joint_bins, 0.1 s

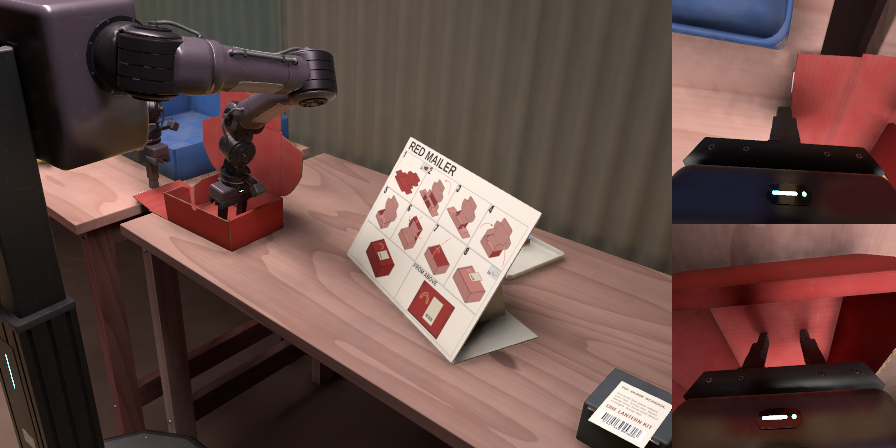R joints 79 18 -116 94 -50 -9 75, 399 6 16, 0 20 -98, -100 2 0, 44. L joints 81 62 -115 100 -59 -10 125, 411 333 27, 0 1 -100, -2 -100 -1, 0. Torso joints 854. Base. Camera -518 -1087 724, 69 57 -45, 64 -77 1

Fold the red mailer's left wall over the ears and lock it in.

128 128 128 128 128 128 128 103 131 130 130 133 123 128 131 1 128 128 128 128
